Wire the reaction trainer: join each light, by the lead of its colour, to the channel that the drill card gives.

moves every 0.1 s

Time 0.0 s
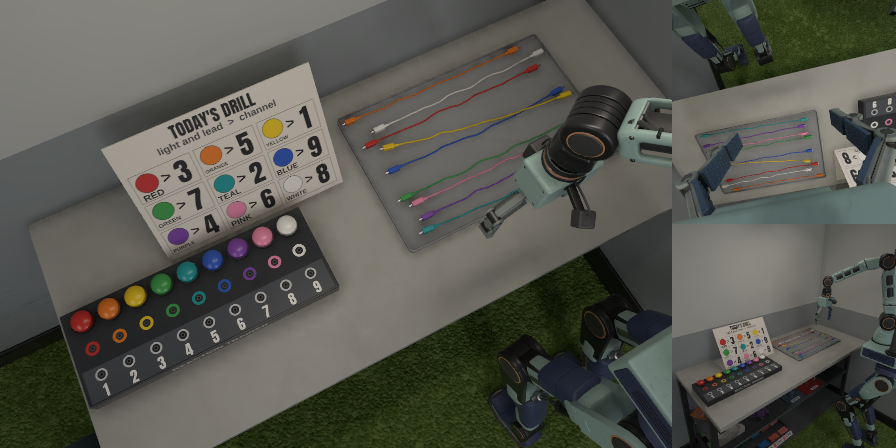C570 R576718334501600500413501451138e645614293

hold
B501502500
B503506499
B507511499
B510516498
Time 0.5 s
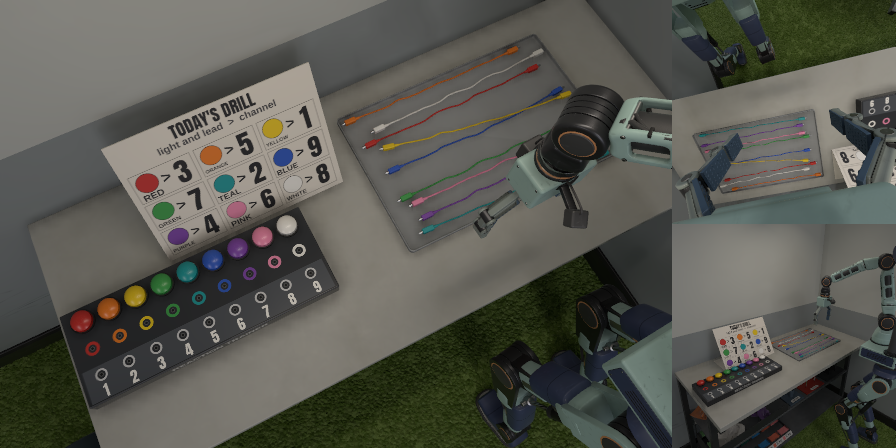C570 R572718334501600500413500451138e642614293

B513521498
B516526497
B518529497
B520532497
B521534496
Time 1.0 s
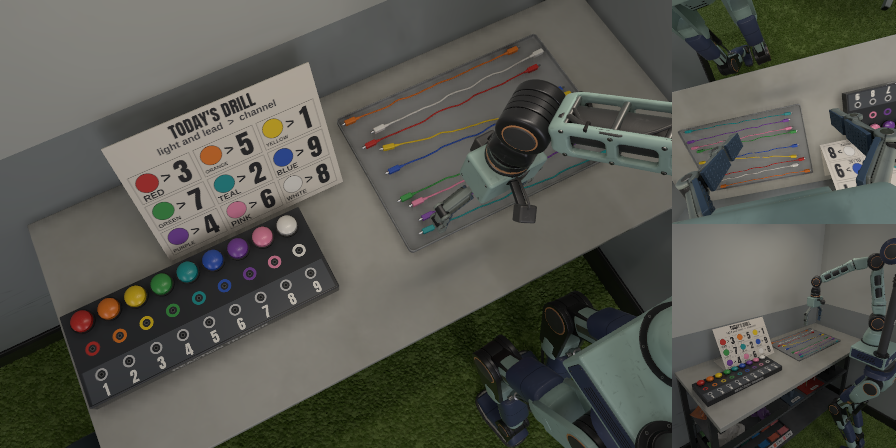C570 R555718336501600500412500452138e626614294

B522536496
B522536496
B521535496
B520533496
B519531497
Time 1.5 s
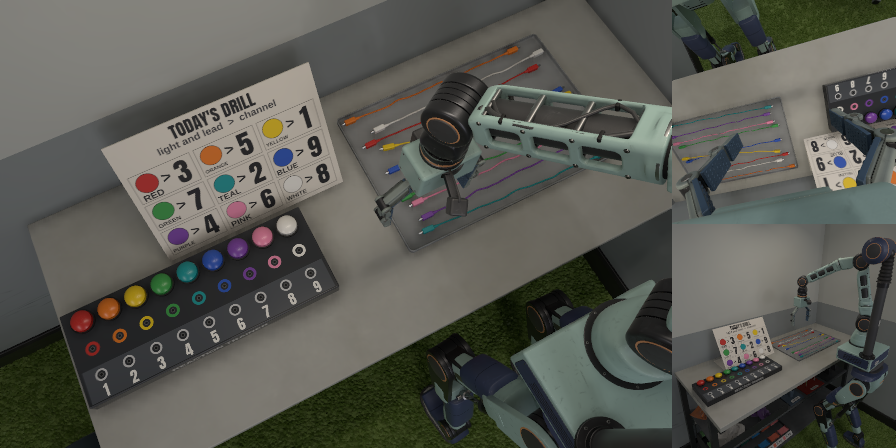C570 R533718339501600500411501453138e603614296

B518528497
B515525498
B512520498
B509515498
B506510499
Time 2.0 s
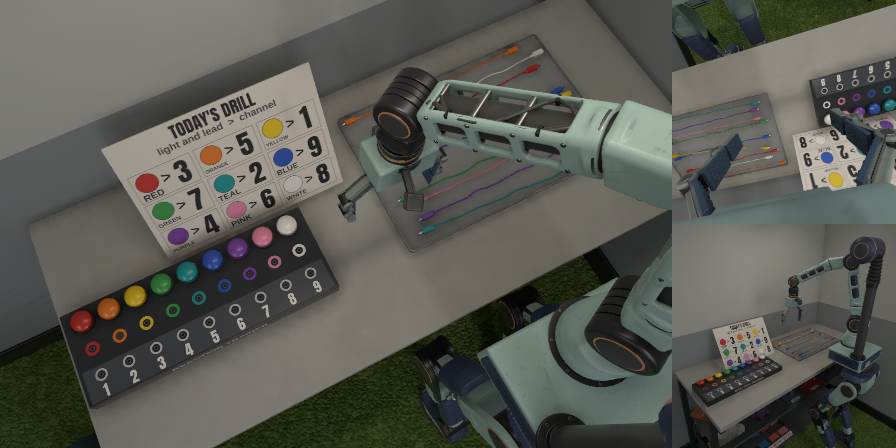C570 R520718340501600500411501454138e589614297

hold
hold
hold
hold
hold
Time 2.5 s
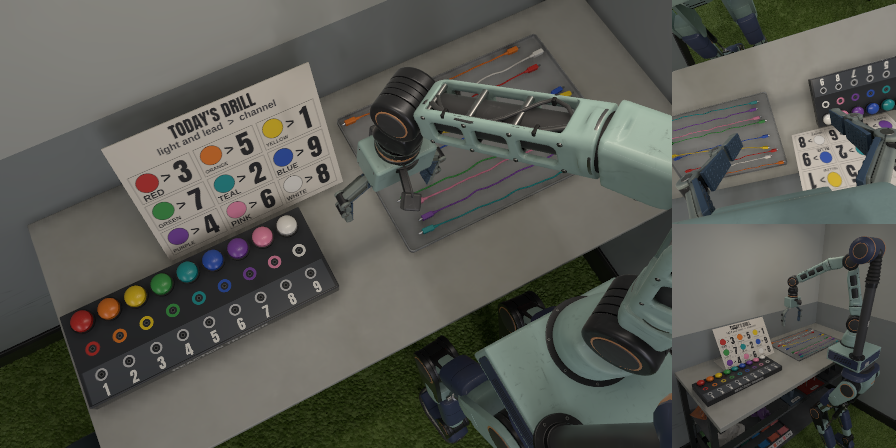C570 R520718340501600500411501454138e587614297

R500501500
R500506500e500507500
R500515500e500515500
R500522500e499520500
R500526500e498521501
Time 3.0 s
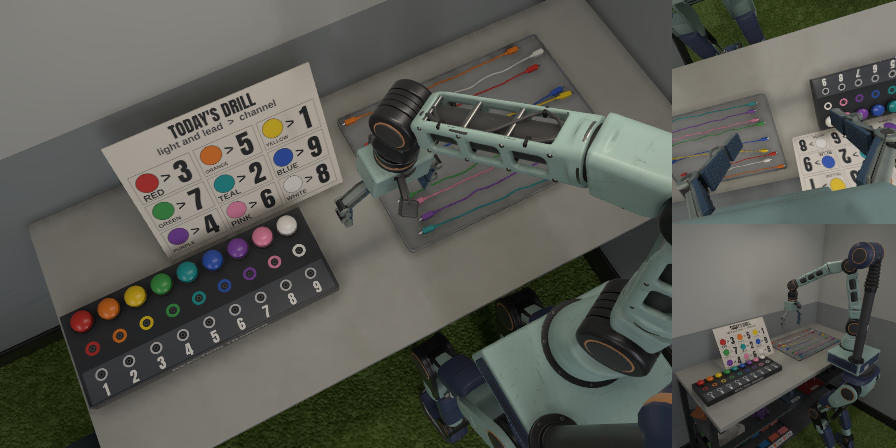C570 R520726340501600500411501454138e587619297

R500524500e499521501
R500521500e500520500
R500518500e501520500
R500518500e501520500
R500514500e502519498
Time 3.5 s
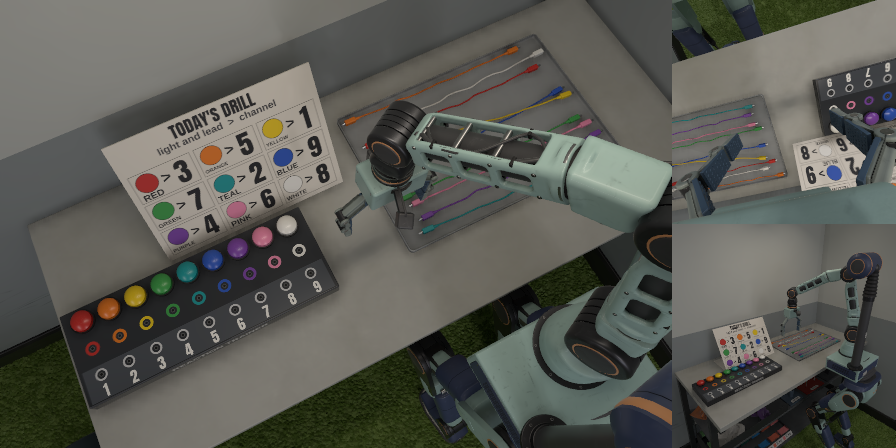C570 R520737340501600500411501454138e587631298

R500508500e502513498
hold
hold
hold
hold
R500501502499502499460
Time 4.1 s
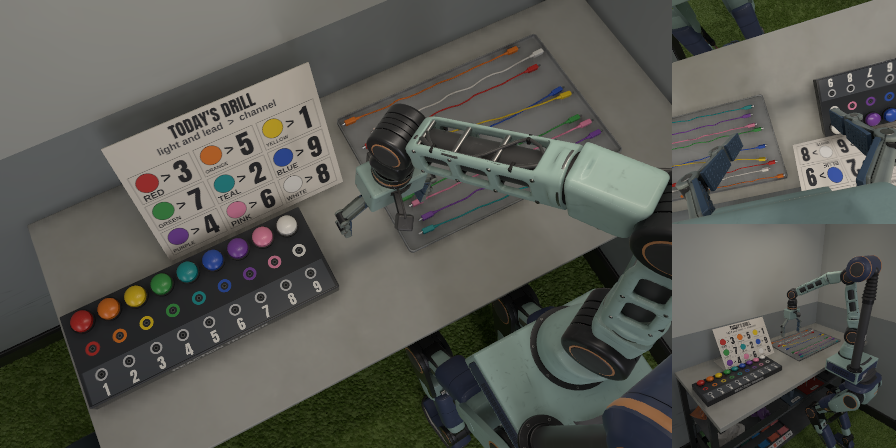C570 R520738340501600500411501454138e587634297

R501503505498504499460
R501506510496507498460
R502507514493510498460
R502508518491513498460
R502509520491515497460
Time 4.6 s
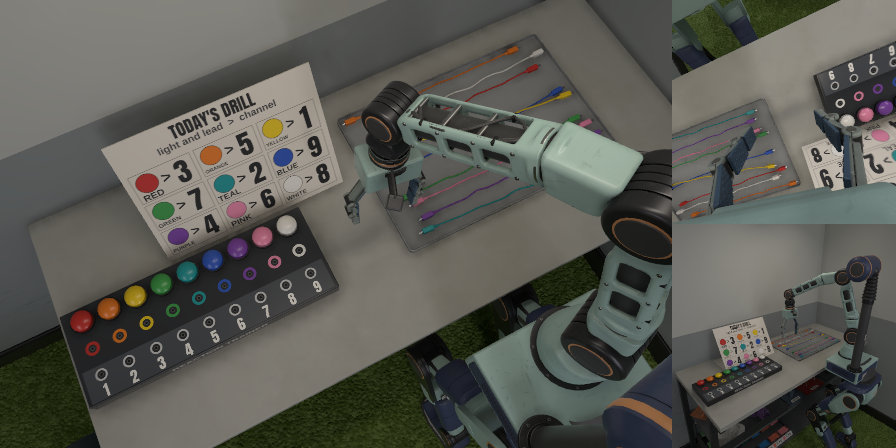C570 R520741346504599489405500469093e581636304

R502510521491515498460
R502511521490515499460
R502510521490516499462
R502510521490516499500
R502510521490515500500
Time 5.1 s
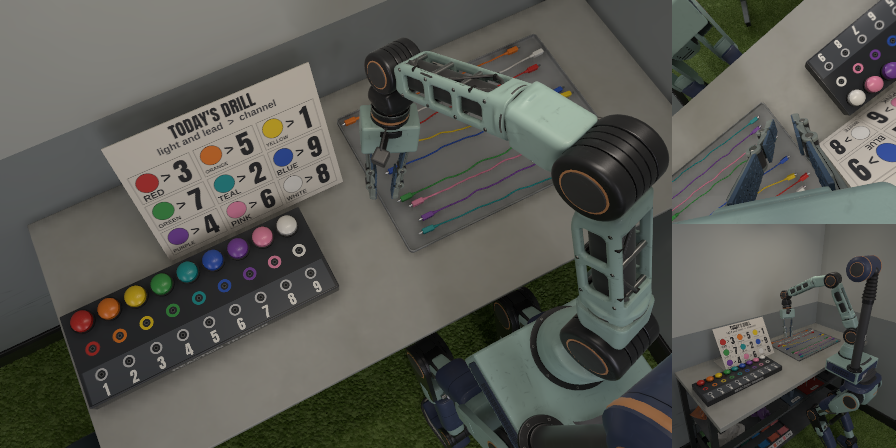C570 R521747358502595470400501498026e574644319

R502510522490515501500
R502510522491515502500
R502511523491516503500
R501511525491516503500
R501511527490515503500
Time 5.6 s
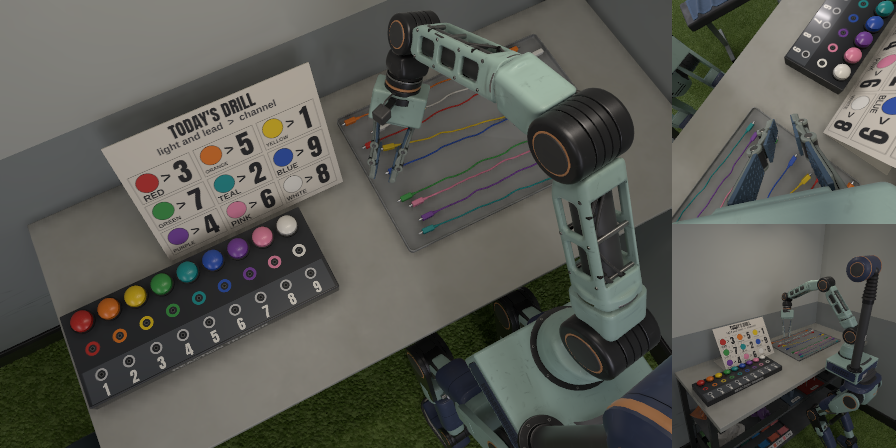C570 R522752371488588454404501527026e572653334

R501511527491515504500
R501511527491516505500
R501510527491515505500
R501511528492515506500
R501512529492516506500
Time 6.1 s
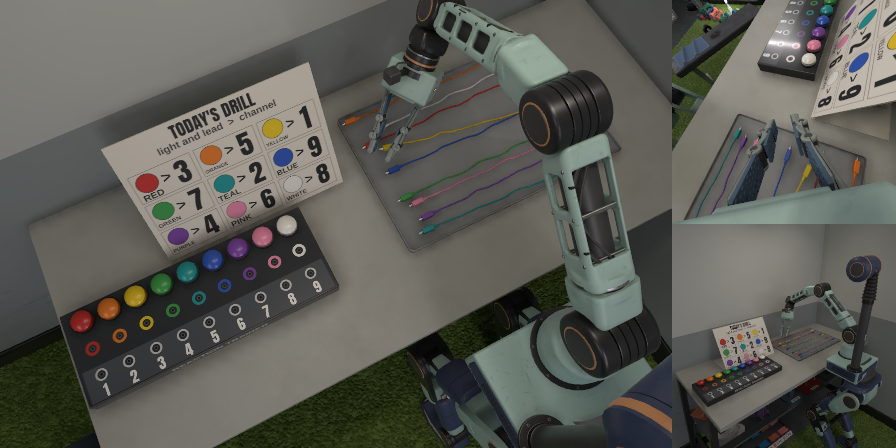C570 R522758386467577446416501553026e575666350

R501513532492516507500
R502514537493515507500
R503516541494515507500
R503518544494516508500
R503519547494516509500
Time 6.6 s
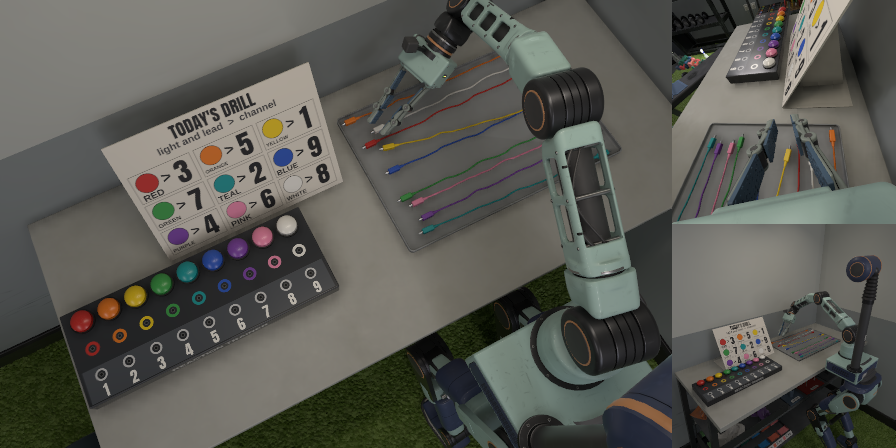C570 R522766407442564449434501576026e583685365

R503520547495516509500
R502521543496515508500
R500521534497512507500
R498521524498509506500
R497517513
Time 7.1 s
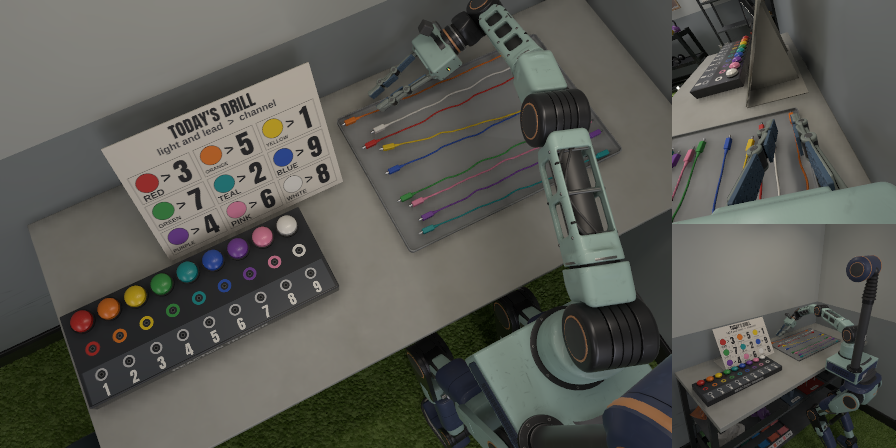C570 R523778427424551460453501588026e591712374

R496512505500503501500
hold
R499502500
hold
hold
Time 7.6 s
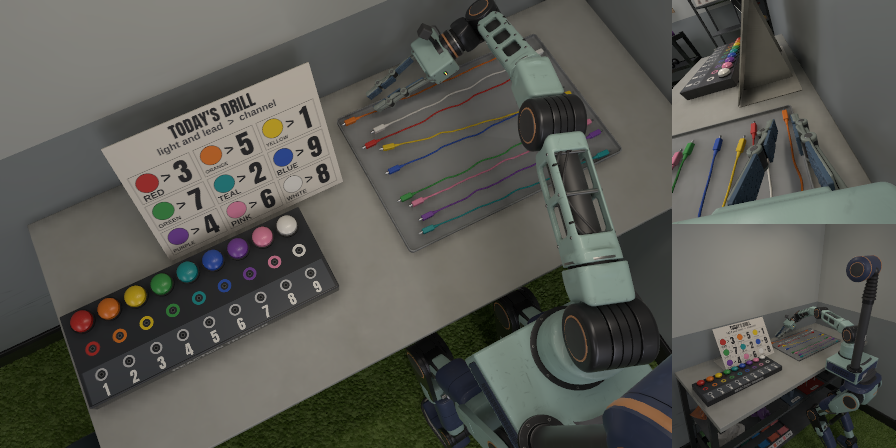C570 R522781428422550461456500590026e591715374

R494501496500499500496
R488503492
R480505487500499500500
R477504485
R479504486500499500500
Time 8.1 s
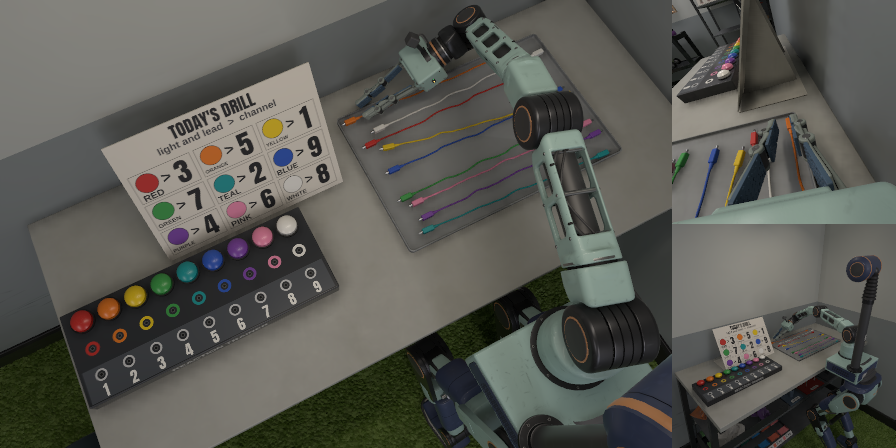C570 R514783423423550460454500589022e587710373

R486503491
R492502495
hold
hold
hold
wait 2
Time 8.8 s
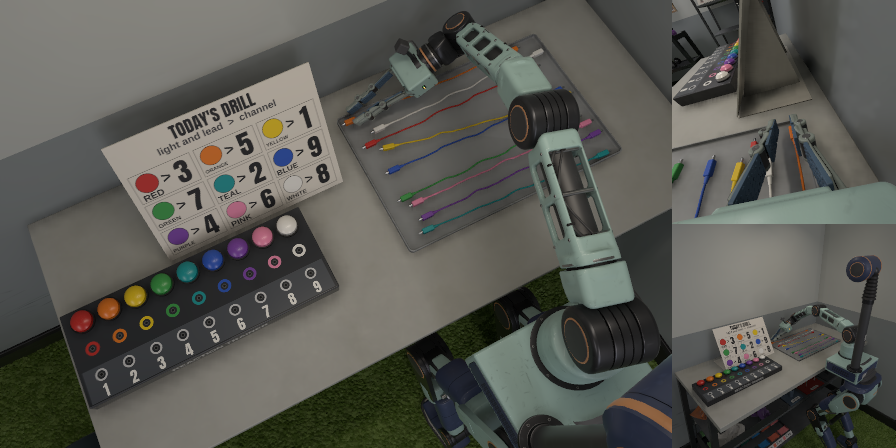C570 R510783420423550460454500589022e585709372

R500502500
R500503500
R500503500
R500503500
R500504500
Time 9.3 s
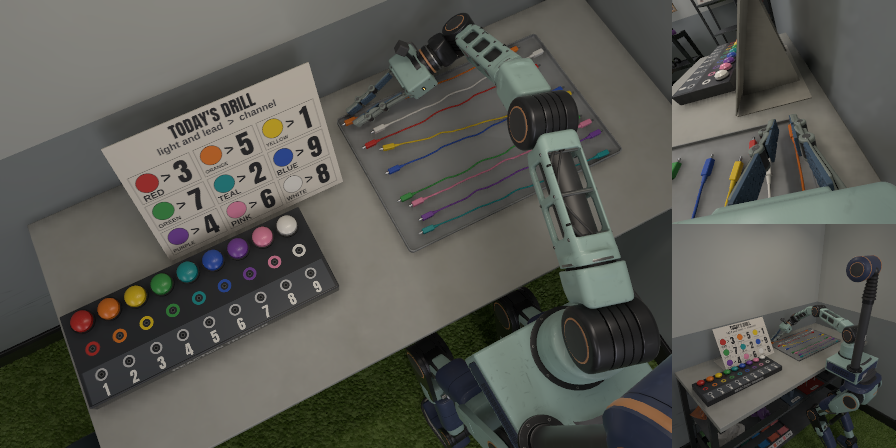C570 R510785420423550460454500589022e585710373

R500504500
R500503500
R500503500
R500503500
R500503500
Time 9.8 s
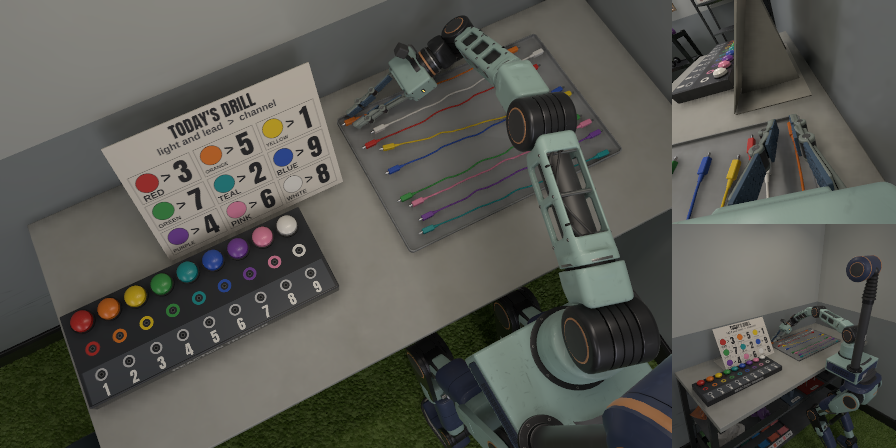C570 R510787420423550460454500589022e585711373

R500503500
R500504500
R500504500
R500500500
hold
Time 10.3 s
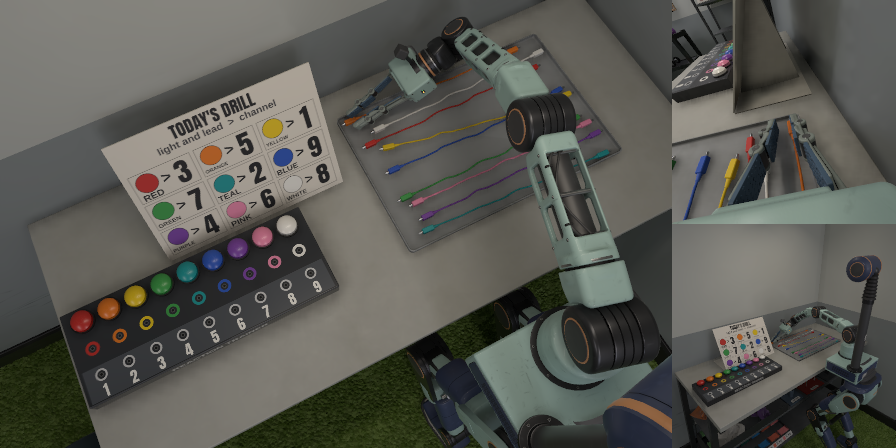C570 R510788420423550460454500589022e585712373

hold
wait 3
R499499503
R498499505
R498501504
R499502501
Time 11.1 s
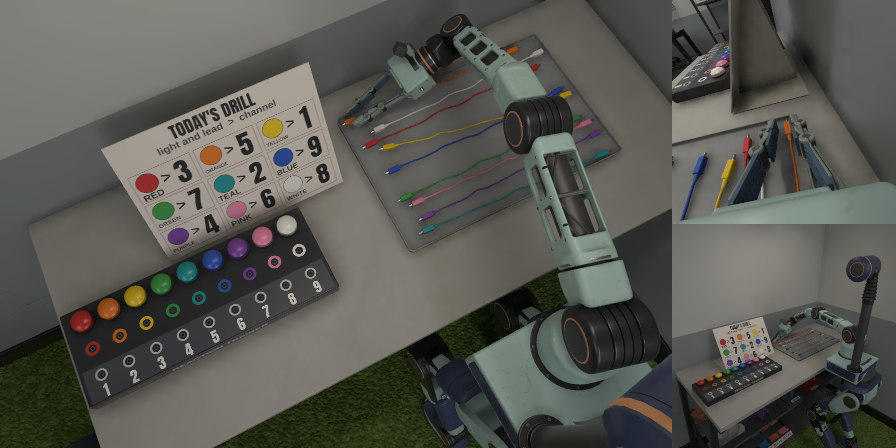C570 R510787421423550460454500589022e585715373

hold
hold
R502500497
R504500494
R504500492
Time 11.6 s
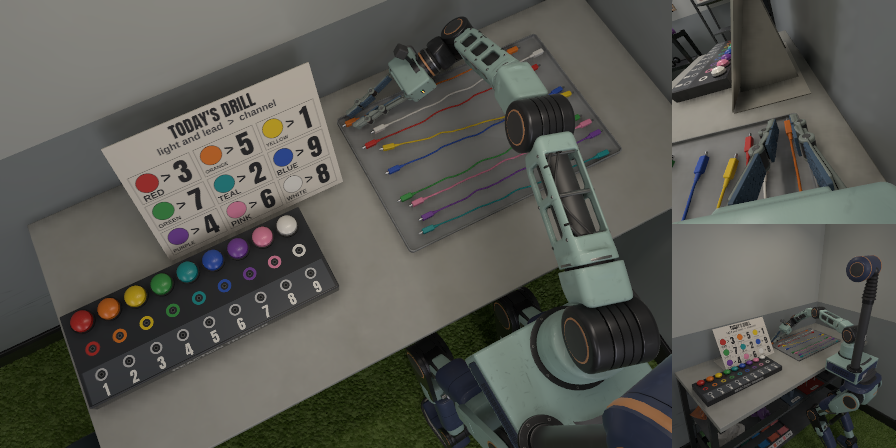C570 R510788420423550460454500589022e585713373

R504500492
R504500491
R504500492
R503500495
R501500498500499499500
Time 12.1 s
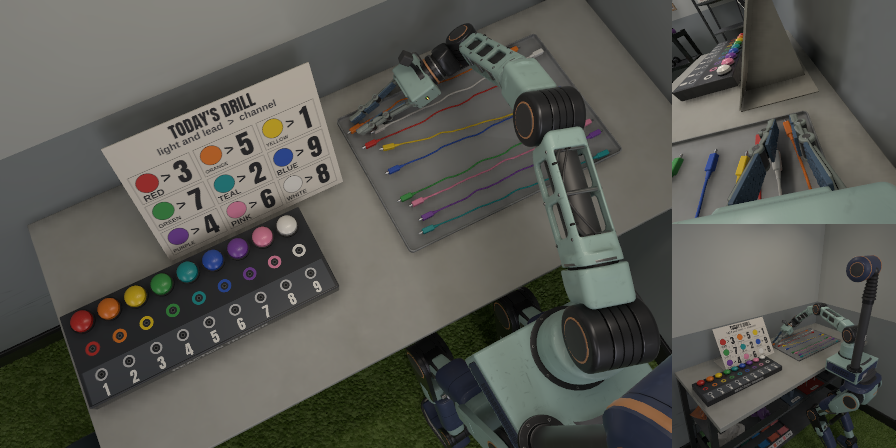C570 R512788416423549460454500589022e587706372

hold
hold
hold
R502497503500498500507
R504495506500497500500
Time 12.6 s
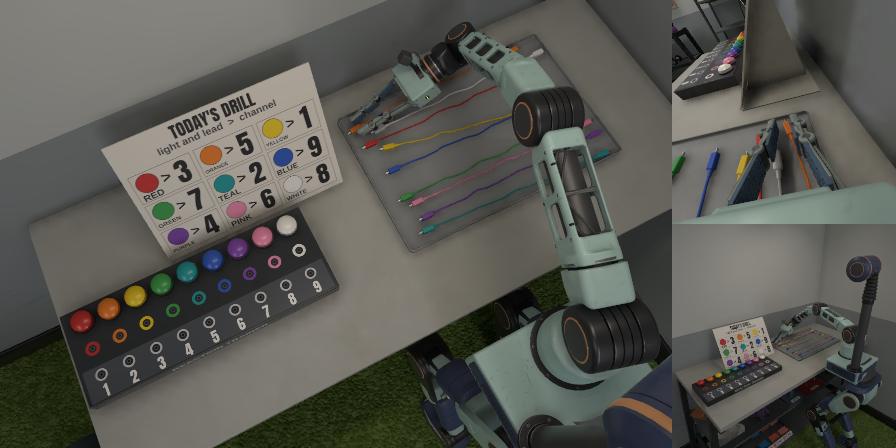C570 R513787416424550459452500588022e586707372

R503499505501498500500
R501505502501499500500
R499507500500499500500
R499506500
hold
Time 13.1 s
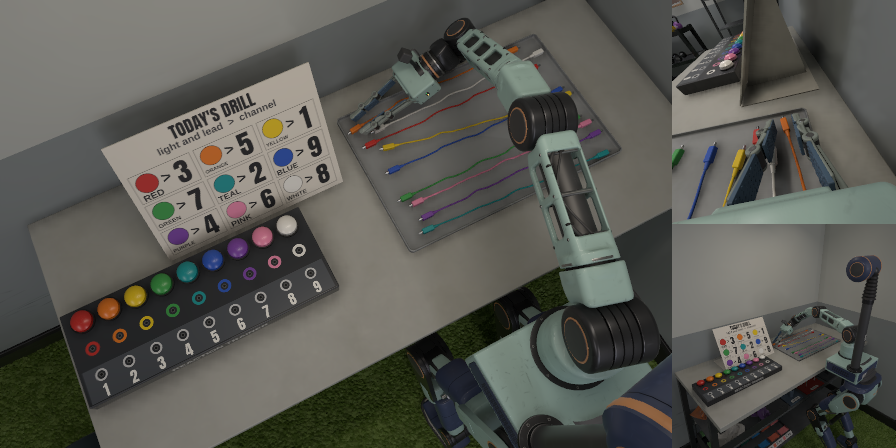C570 R513789418425551457450500587029e586712373

R500501500
R500500500500500500471
hold
hold
hold
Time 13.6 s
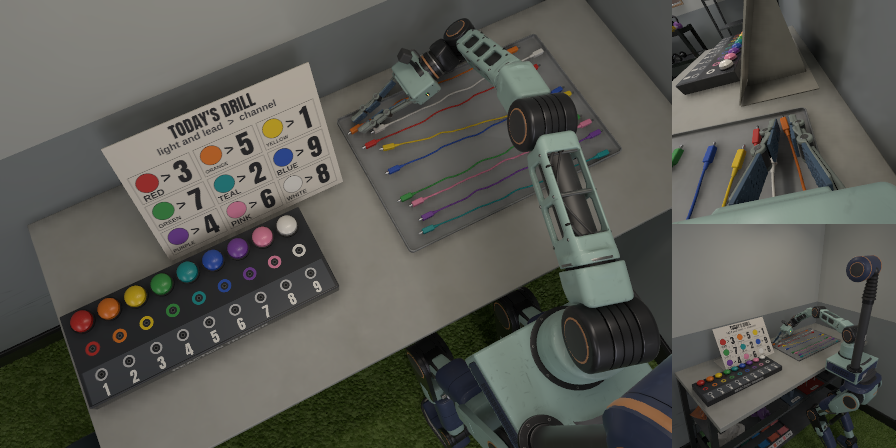C570 R513789418425550457450500587012e586712373

hold
hold
hold
hold
R500497500
